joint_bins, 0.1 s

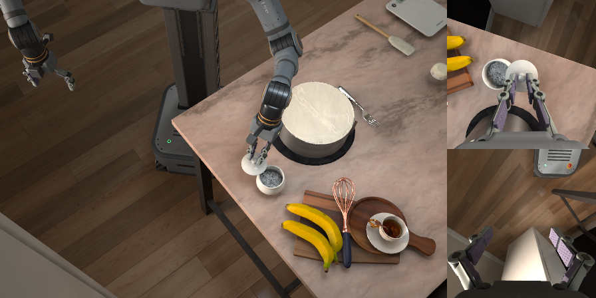R joints -23 128 122 110 -51 33, 402 -337 153, 0 0 -100, 0 100 0, 106. L joints 20 32 102 41 -100 164, 549 319 118, 31 -15 -94, -43 -90 0, 19. Torso joints 760. Camera 1133 314 1245, -47 -7 -88, -14 99 -1

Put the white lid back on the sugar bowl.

128 128 128 128 128 128 255 130 130 123 130 129 126 0 128
